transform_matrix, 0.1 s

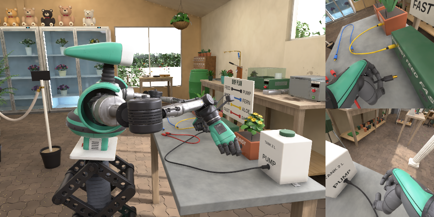R 536 -315 972, 42 21 -88, 10 -98 -18, 13, tips 17 27 107, 17 67 108, 6 43 75, -10 40 66, -21 39 60. L 605 200 878, 33 -12 -94, 14 -98 17, 0, tips 18 -37 107, 19 -52 108, 7 -45 62, -10 -44 56, -22 -42 51. Base. Camera 151 -1088 1324, 14 97 -21, 99 -15 -2
right matrix: 0.903 0.096 0.418 0.536 0.007 -0.978 0.208 -0.315 0.429 -0.185 -0.884 0.972; gripper: 0.013; thumb: 0.017 0.027 0.107; index: 0.017 0.067 0.108; middle: 0.006 0.043 0.075; ring: -0.010 0.040 0.066; little: -0.021 0.039 0.060
left matrix: 0.934 0.135 0.330 0.605 0.182 -0.976 -0.116 0.200 0.306 0.169 -0.937 0.878; gripper: 0.000; thumb: 0.018 -0.037 0.107; index: 0.019 -0.052 0.108; middle: 0.007 -0.045 0.062; ring: -0.010 -0.044 0.056; little: -0.022 -0.042 0.051
base: 0.000 0.000 0.000

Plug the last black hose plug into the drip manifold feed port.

right middle: 0.006 0.044 0.075; ring: -0.010 0.040 0.067
left matrix: 0.931 0.152 0.332 0.613 0.199 -0.974 -0.110 0.199 0.306 0.169 -0.937 0.879; thumb: 0.019 -0.048 0.100; index: 0.022 -0.041 0.101; ring: -0.010 -0.044 0.055; little: -0.022 -0.042 0.050
